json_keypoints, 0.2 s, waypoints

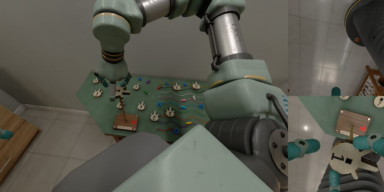R 407 -120 267, 17 12 -98, -83 -52 -21, 56, tips 0 -34 139, 33 16 140, -33 17 141. L 347 241 340, 0 0 -100, 0 -100 0, 142, tips 0 82 147, 71 -41 147, -71 -41 147. Base. Head -34 50. Camera 89 -43 598, 53 -36 -77, -56 -83 0
{"right": {"points": [386.7, -134.0, 384.3, 438.4, -100.3, 274.7, 375.5, -139.5, 259.1], "thumb": [0.0, -33.6, 139.4], "index": [33.1, 16.0, 140.5], "middle": [-33.2, 16.8, 140.5]}, "left": {"points": [347.0, 240.9, 459.8, 347.1, 159.7, 339.8, 347.0, 321.8, 339.7], "thumb": [0.0, 82.0, 146.6], "index": [71.1, -41.0, 146.5], "middle": [-71.1, -41.0, 146.5]}, "base": [0.0, 0.0, 0.000], "head": [-0.599, 0.877]}

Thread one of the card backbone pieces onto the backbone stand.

{"right": {"points": [386.5, -134.2, 376.3, 432.3, -104.1, 265.3, 381.7, -135.6, 252.6], "index": [27.1, 15.5, 139.3], "middle": [-27.1, 15.7, 139.3]}, "left": {"points": [348.1, 241.1, 459.4, 348.0, 160.2, 339.2, 347.8, 322.3, 339.5]}, "base": [0.1, -0.2, 0.000]}
